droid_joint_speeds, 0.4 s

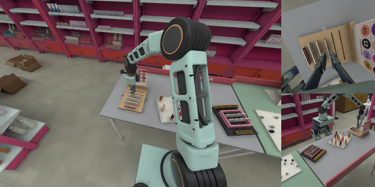R joints -19 41 23 92 -20 51 -39, 467 314 92, 0 -1 -100, 100 -2 0, 16. Torso joints 361. Base. Camera -5 152 672, 62 14 -77, 22 -98 0

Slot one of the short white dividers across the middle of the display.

[-0.02, 0.04, -0.01, -0.01, -0.02, -0.03, 0.02, 0.88, 0.000, 0.000, 0.000, 0.000]
